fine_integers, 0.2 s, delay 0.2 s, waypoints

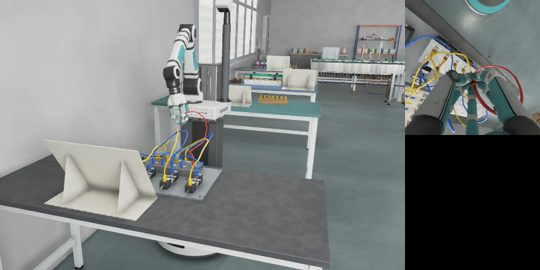R 529 180 1056, -2 21 -98, 5 98 21, 9, tips 0 -11 146, 13 -4 146, 9 11 147, -8 9 146, -10 -3 146. Base. Camera 2033 1016 1499, -87 -41 -29, -43 90 1
52907,18014,105596,-735,-31000,-3274,894,0,-1149,14566,1274,-389,14620,850,1117,14675,-763,910,14627,-983,-335,14608,0,0,0

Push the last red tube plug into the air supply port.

60552,8659,102756,362,-30946,-3658,2089,0,1211,12917,-2025,662,11874,-1332,-1780,11786,1343,-1672,11937,2017,778,12008,-81,69,-1
